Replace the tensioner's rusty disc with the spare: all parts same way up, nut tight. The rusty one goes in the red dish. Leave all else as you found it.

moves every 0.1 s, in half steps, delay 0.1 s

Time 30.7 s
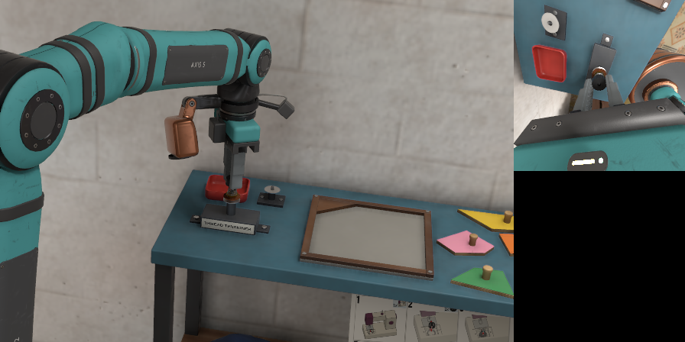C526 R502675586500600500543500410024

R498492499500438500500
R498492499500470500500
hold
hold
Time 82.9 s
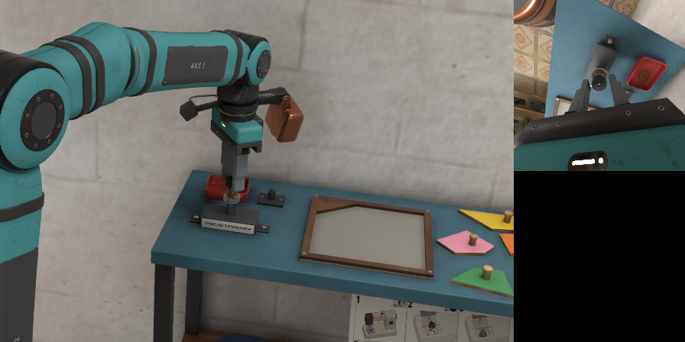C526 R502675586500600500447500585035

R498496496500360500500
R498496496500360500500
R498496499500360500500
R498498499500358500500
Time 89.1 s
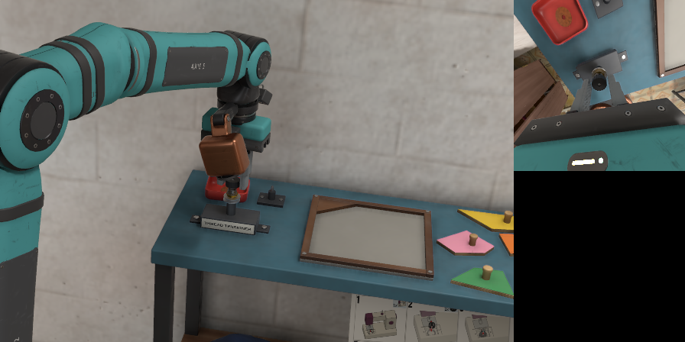C526 R502675586500600500596500473034

R498498499500374500500
R498498499500364500500
R498496499500360500500
R498498499500358500500
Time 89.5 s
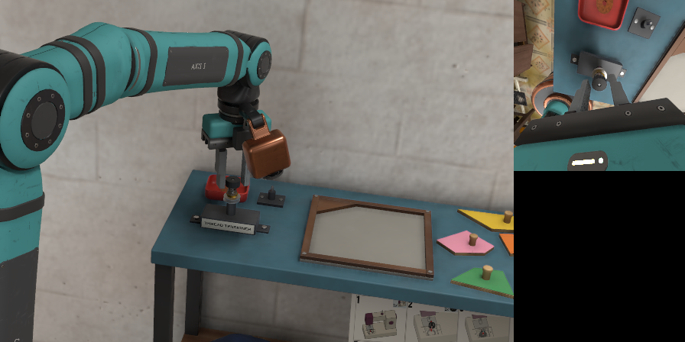C526 R502675586500600500590500544034

R497498497500358500500
R497498497501358498500
R498496496501360498500
R500496497501360498500
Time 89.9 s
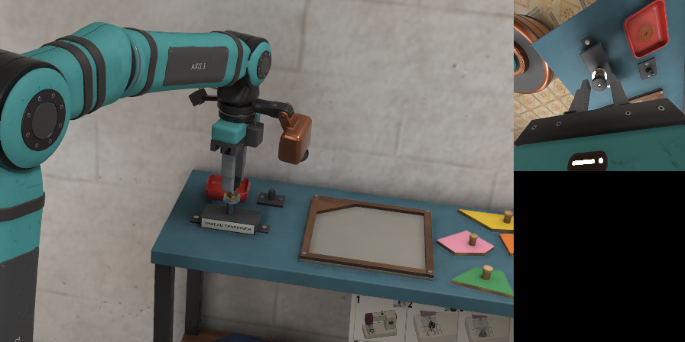C526 R502675586500600500527500596034

R500496497500360500500
R498498499500358500500
R498498499500358500500
R498498499500358500500
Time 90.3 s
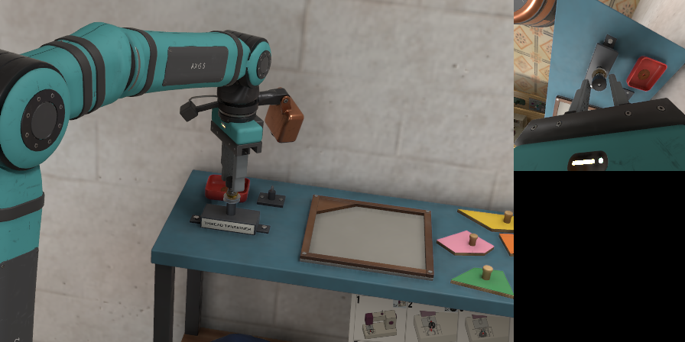C526 R502675586500600500447500585034

R500496497500360500500
R500496497500360500500
R500496497500360500500
R497498497500358500500
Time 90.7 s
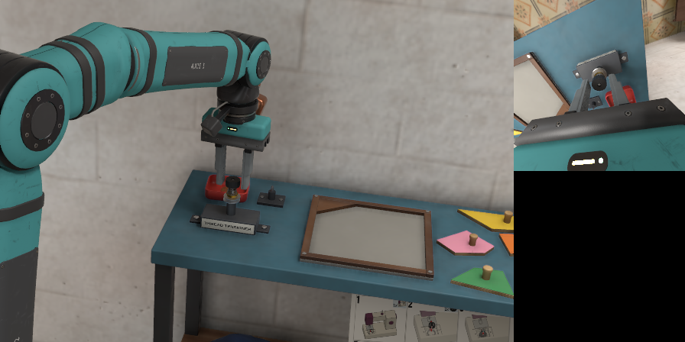C526 R502675586501600500402501518034

R498498499500358500500
R498498499500358500500
R500496497499360502500
R500498497499360502500
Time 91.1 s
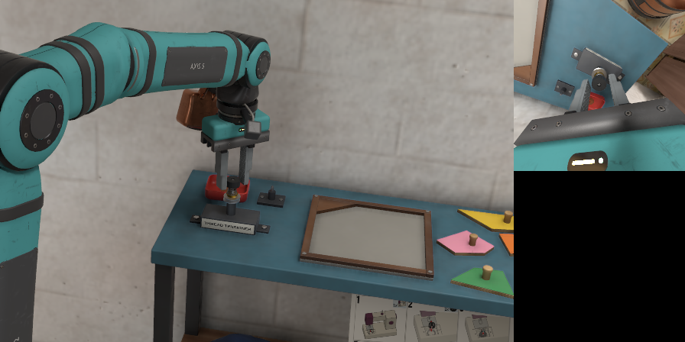C526 R502675586501600500421501439034

R500498497500358500500
R498498499500358500500
R497496497500358500500
R497496497500360500500
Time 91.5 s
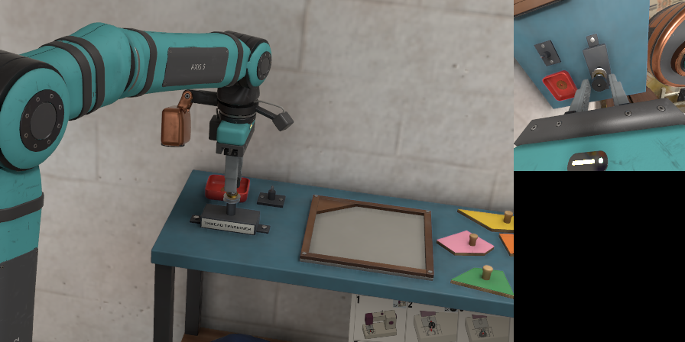C526 R502675586500600500482500402034

R498498499500362500500
R498498499500378500500
R498498499498400499500
R498496499498438499500
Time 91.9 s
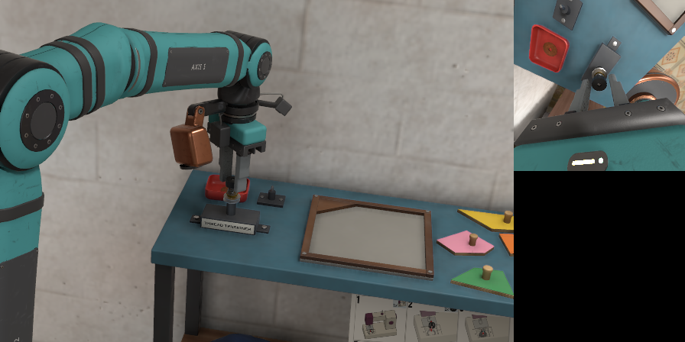C526 R502675586500600500565501424034

hold
R500496497500492500500
R500498497500498500466
hold
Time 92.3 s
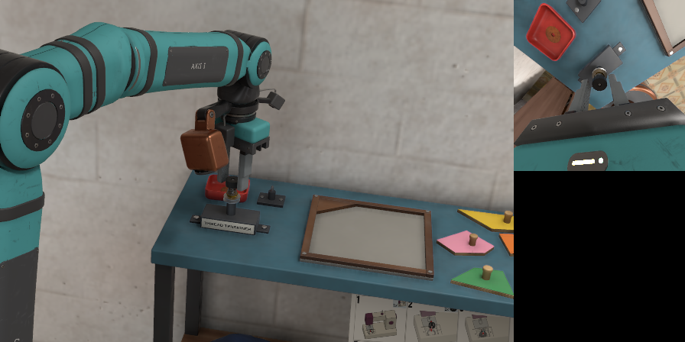C526 R502675586500600500579500438034

hold
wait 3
R497498497500534500500
R497498497500568500500
R497498497500606500500
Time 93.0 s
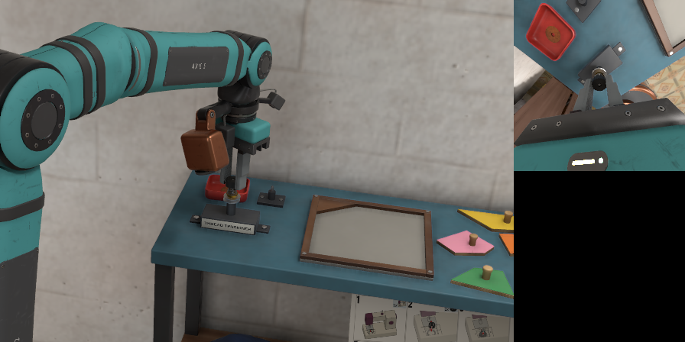C526 R502675586500600500577500436024

R498498499500624500500
R498498499500636500500
R498498499500640500500
R498498499500642500500
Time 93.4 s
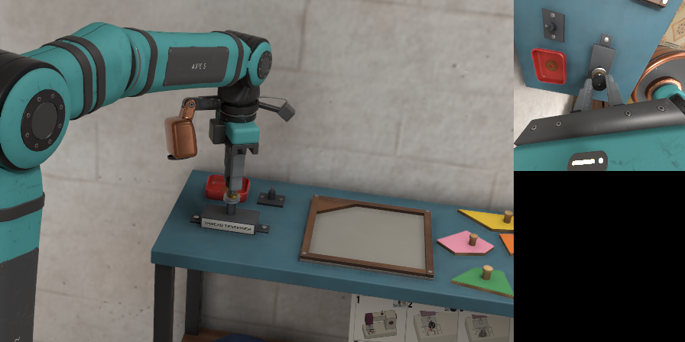C526 R502675586500600500520500402024

R498498499500642500500
R498498499500642500500
R498498499500640500500
R498498499500640500500
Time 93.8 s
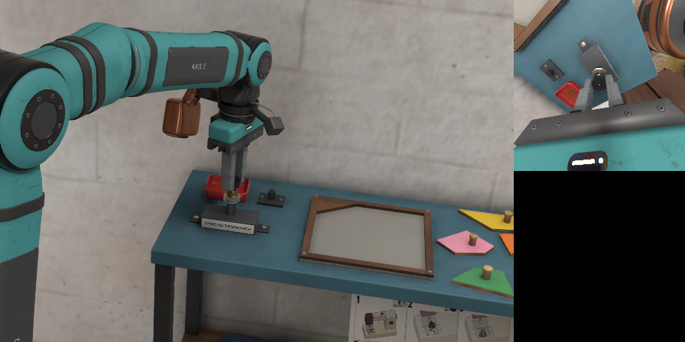C526 R502675586500600500440500420024

R498498499500640500500
R498498499500642500500
R498498499500642500500
R498498499500642500500
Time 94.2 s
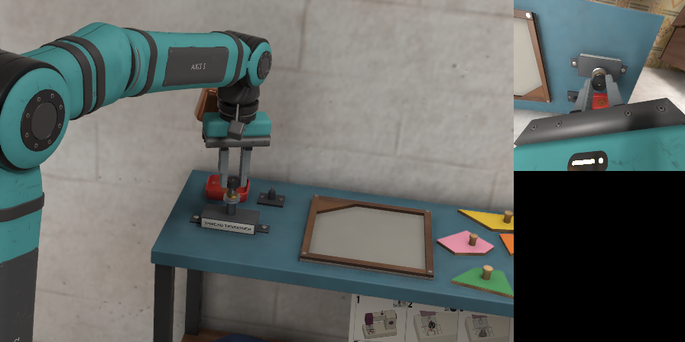C526 R502675586500600500401500490024

R498498499500640500500
R498498499500640500500
R498498499500640500500
R498498499500642500500
